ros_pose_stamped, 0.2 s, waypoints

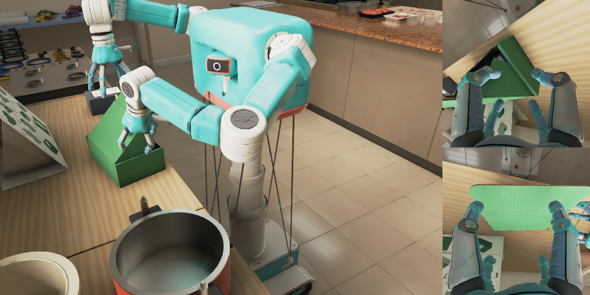R 446 -60 253, 0 6 -100, 59 80 5, 126, tips 0 -72 123, 72 0 123, 0 72 123, -72 0 123. L 439 102 136, 3 -40 -91, -29 87 -39, 69, tips 0 41 123, 42 0 123, 0 -41 123, -41 0 123. Base. Camera 650 982 607, -41 -76 -50, -87 50 -4
right_pose: {position: {x: 0.4456, y: -0.0603, z: 0.2527}, orientation: {x: -0.311, y: -0.950, z: -0.028, w: 0.009}}
right_gripper: {position: 0.1261}
right_thumb: {thumb_x: 0.0000, thumb_y: -0.0718, thumb_z: 0.1228}
right_index: {index_x: 0.0721, index_y: 0.0000, index_z: 0.1233}
right_middle: {middle_x: 0.0000, middle_y: 0.0715, middle_z: 0.1233}
right_ring: {ring_x: -0.0719, ring_y: 0.0000, ring_z: 0.1230}
left_pose: {position: {x: 0.4394, y: 0.1021, z: 0.1363}, orientation: {x: 0.147, y: -0.967, z: 0.207, w: 0.017}}
left_gripper: {position: 0.0690}
left_thumb: {thumb_x: 0.0000, thumb_y: 0.0414, thumb_z: 0.1234}
left_index: {index_x: 0.0419, index_y: 0.0000, index_z: 0.1230}
left_middle: {middle_x: 0.0000, middle_y: -0.0410, middle_z: 0.1232}
left_ring: {ring_x: -0.0412, ring_y: 0.0000, ring_z: 0.1230}
base: {forward: 0.0000, left: 0.0000, turn_left: 0.000}

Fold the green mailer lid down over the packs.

right_pose: {position: {x: 0.4415, y: -0.0329, z: 0.2275}, orientation: {x: -0.314, y: -0.949, z: -0.025, w: 0.007}}
right_thumb: {thumb_x: 0.0000, thumb_y: -0.0720, thumb_z: 0.1226}
right_index: {index_x: 0.0727, index_y: 0.0000, index_z: 0.1230}
right_middle: {middle_x: 0.0000, middle_y: 0.0714, middle_z: 0.1230}
right_ring: {ring_x: -0.0711, ring_y: 0.0000, ring_z: 0.1230}
left_pose: {position: {x: 0.4440, y: 0.1057, z: 0.1403}, orientation: {x: 0.158, y: -0.964, z: 0.203, w: 0.072}}
left_gripper: {position: 0.0674}
left_thumb: {thumb_x: 0.0000, thumb_y: 0.0416, thumb_z: 0.1234}
left_index: {index_x: 0.0417, index_y: 0.0000, index_z: 0.1232}
left_middle: {middle_x: 0.0000, middle_y: -0.0397, middle_z: 0.1223}
left_ring: {ring_x: -0.0415, ring_y: 0.0000, ring_z: 0.1230}
base: {forward: 0.0004, left: 0.0000, turn_left: 0.000}
